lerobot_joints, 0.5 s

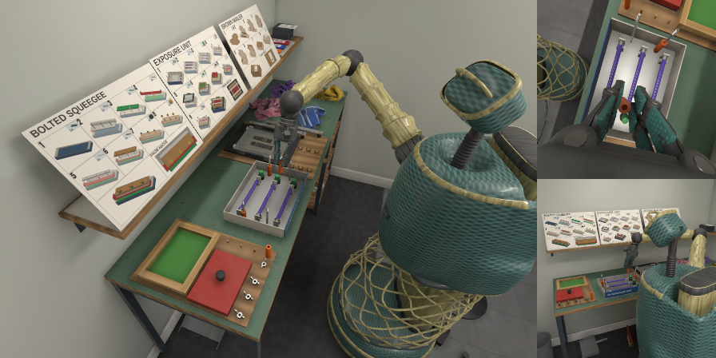R joints 132 57 64 122 -61 -67 -16, 610 -162 210, 10 33 -94, 96 -27 1, 19. Torso joints 492. Camera 602 747 937, 4 -74 -68, -100 -8 2
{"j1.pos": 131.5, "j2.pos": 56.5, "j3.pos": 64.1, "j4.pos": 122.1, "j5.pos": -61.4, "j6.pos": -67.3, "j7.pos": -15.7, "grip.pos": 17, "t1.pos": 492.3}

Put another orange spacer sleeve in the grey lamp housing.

{"j1.pos": 134.5, "j2.pos": 67.2, "j3.pos": 63.5, "j4.pos": 125.1, "j5.pos": -61.4, "j6.pos": -74.4, "j7.pos": -20.7, "grip.pos": 0, "t1.pos": 493.6}
